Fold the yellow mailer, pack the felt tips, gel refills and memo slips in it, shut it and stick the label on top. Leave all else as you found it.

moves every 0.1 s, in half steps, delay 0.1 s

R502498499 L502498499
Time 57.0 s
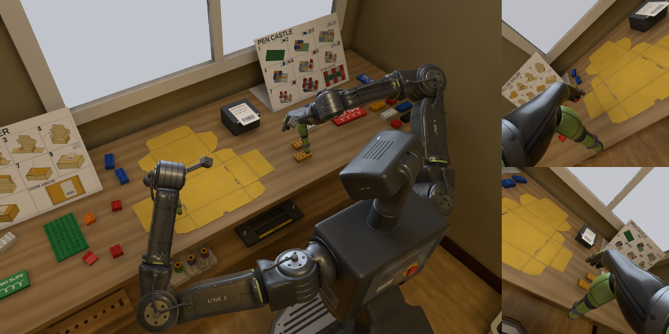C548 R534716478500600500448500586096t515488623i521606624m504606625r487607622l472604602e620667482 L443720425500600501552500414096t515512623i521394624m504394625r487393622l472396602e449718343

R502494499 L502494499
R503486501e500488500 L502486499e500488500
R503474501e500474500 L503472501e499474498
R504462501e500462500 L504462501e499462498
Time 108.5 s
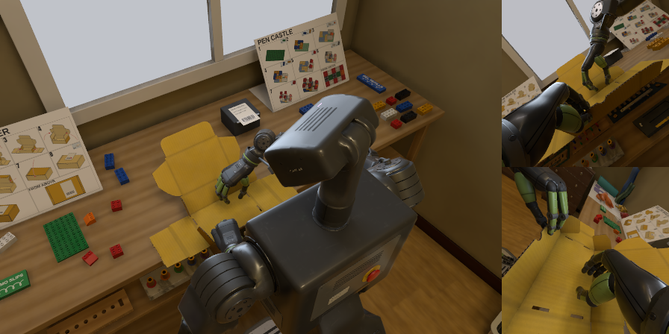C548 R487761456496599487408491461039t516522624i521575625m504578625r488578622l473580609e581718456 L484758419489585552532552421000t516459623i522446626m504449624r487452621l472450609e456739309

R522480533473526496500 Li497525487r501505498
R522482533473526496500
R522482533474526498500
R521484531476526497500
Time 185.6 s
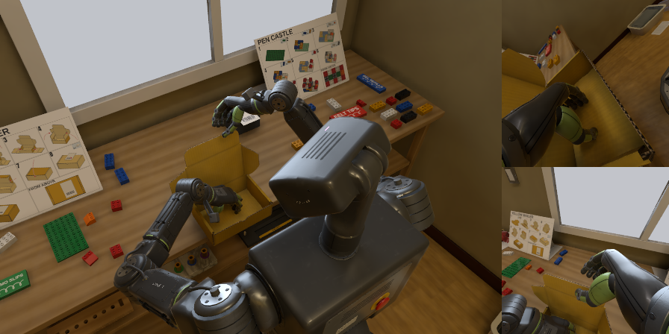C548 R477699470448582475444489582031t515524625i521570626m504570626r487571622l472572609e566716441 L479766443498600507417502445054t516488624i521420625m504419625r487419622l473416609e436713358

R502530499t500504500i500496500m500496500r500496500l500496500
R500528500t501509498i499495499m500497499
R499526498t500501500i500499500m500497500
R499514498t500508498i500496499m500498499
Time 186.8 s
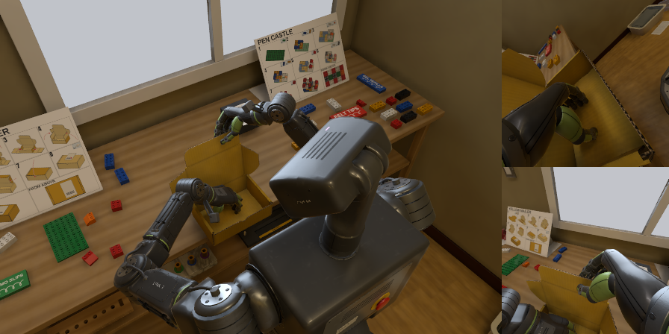C548 R477708470447581476444489582010t515534624i521558626m504559625r487560622l472561609e569721438 L479766443497600507417502445054t515488624i521420625m504419625r487419622l473416609e436713358

Rt500504500i500494500m500495500r500495500l500495500
Rt500504500m500495499r500495500l500495500
Rt500507498i500494498m500498499r500493500l500493500
Rt502522491i499486494m501496497
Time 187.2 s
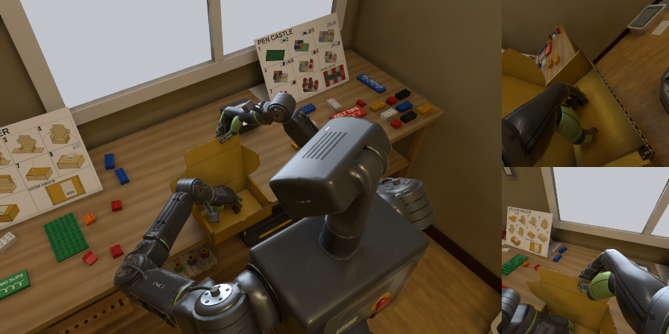C548 R477707470447581476445488582001t515537625i521553627m504553625r487553622l472555609e569721438 L479766443497600507417502445054t515488624i521420625m504419625r487419622l473416609e436713358

Rt505535481i498479489m501492495
Rt505537478i497477488m501491495r501493497
Rt505537478i497475487m500490495r502492496l501499500
Rt505536479l501497499
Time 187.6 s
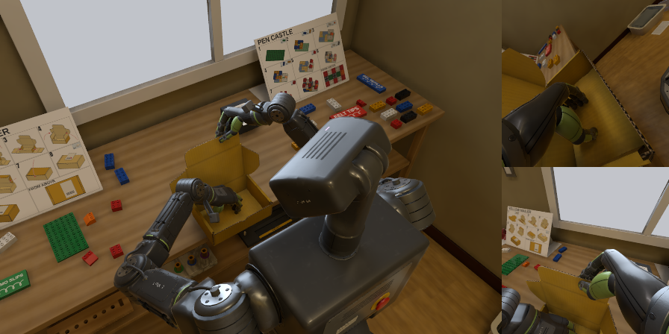C548 R477708470447581476444489582000t516541623i521553626m504552624r487549622l472550610e569721438 L479766443497600507417502445054t515488624i521420625m504419625r487419622l473416609e436713358

R501496497501500502500
R504498494511500509500
R509498489522500516500
R511498484527502518500
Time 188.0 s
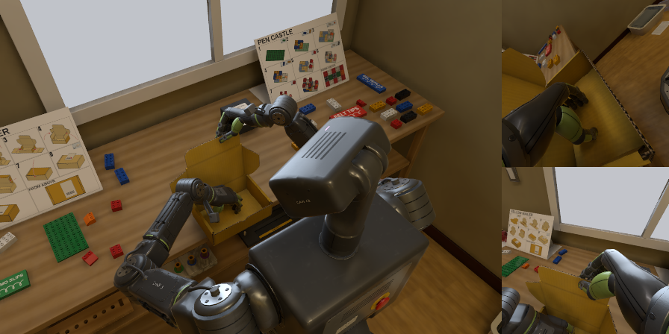C548 R477708469444580480445481581000t516540623i521553626m502550624r488548622l472548609e570723437 L479766443498600507417502445054t516488624i521420625m504419625r487419622l473416609e436713358

R511500484530502520500
R509502484530500520500
R508502487527500518500
R509506489527502518500t503535480i498473486m503492496r501495498
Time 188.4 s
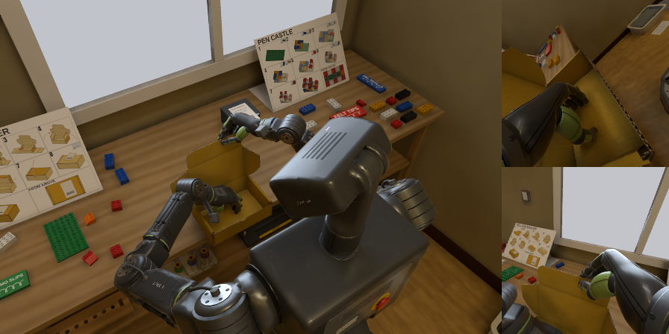C548 R479708467433574497449457574000t516541623i521554626m502550624r488547621l472548609e578731430 L479766443497600507417502445054t515488624i521420625m504419625r487419622l473416609e436713358

R507508489528502520500
R506510492530500520500
R501514497530500520500
R498522501528502520500
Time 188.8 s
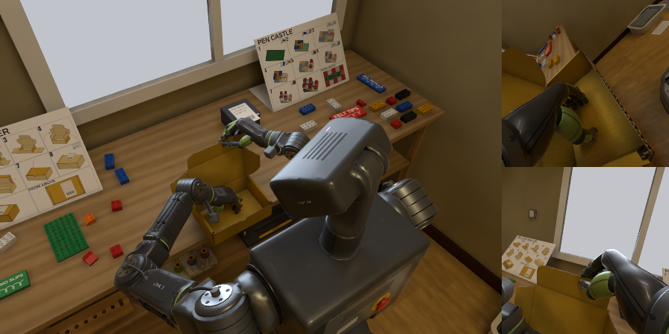C548 R480708465423563511457435563000t517542623i521555627m505551624r488546621l473548609e585737422 L479766443497600507417502445054t515488624i521420625m504419625r487419622l473416609e436713358

R496530506527502518500i498470485r500497498
R496536506527500518500
R497540503527500518500t501533481i497469484r501496498
R497542503527502518500
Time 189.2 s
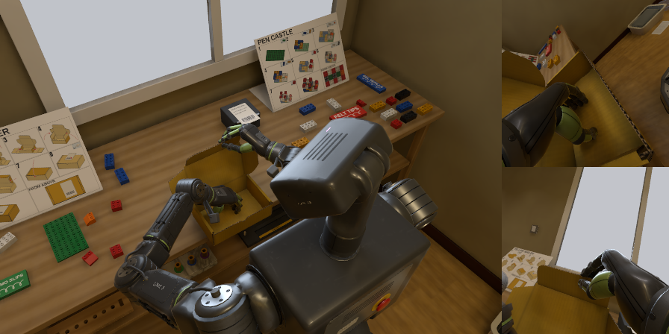C548 R480711466414546523468418547000t518543623i521555627m505552625r487548622l472548609e590740416 L479766443497600507417502445054t515488624i521420625m504419625r487419622l473416609e436713358

R496542506527502516500t501532482m500490495r501494497l502498499
R494544508527502516500
R492546509525502517500
R494552508523502518500t500533481i496472485r502492496l503497499
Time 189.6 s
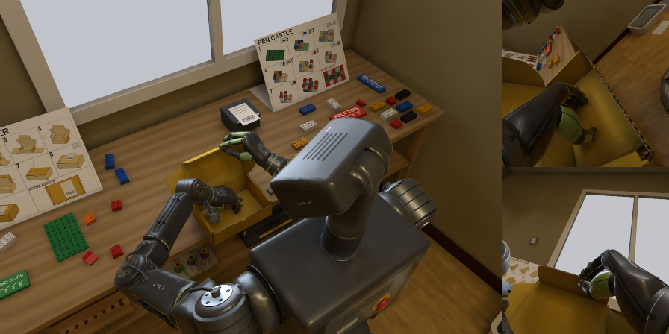C548 R479716467409528532481406527000t517542623i522554626m504552625r487549622l472549609e593741413 L479766443497600507417502445054t515488624i521420625m504419625r487419622l473416609e436713358

R496554508522500514500
R497542505511500509500
R499520503499500503500i497475487
R504496494484502491500
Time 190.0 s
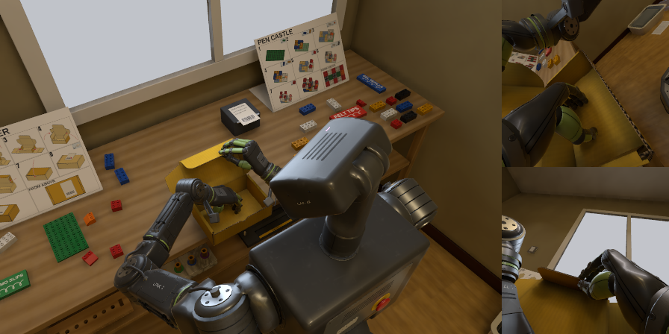C548 R479722467407513534491401513000t516540624i522552626m504552625r487551623l472551610e590741413 L479766443497600507417502445054t515488624i521420625m504419625r487419622l473416609e436713358

R511480484473500484500
R519472475468500481500
R522472470468500481500
R523474467468500481500m501491495r502489494l504495498
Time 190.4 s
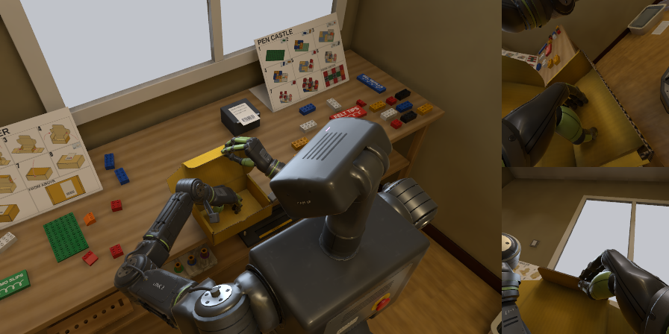C548 R481717463409529531480406528000t515540624i521552626m504552625r487551623l472550610e594742410 L479766443497600507417502445054t515488624i521420625m504419625r487419622l473416609e436713358

R522476470470500480500t501527487i498482492m501493497r502492496l503497499
R515488480479500488500t500510497i500494498m500498499r501498499l501499500
Rt500499500i499501500m500501500r500502500l500502500
R500502500t499497500i499503500m500504500r500504500l500502500
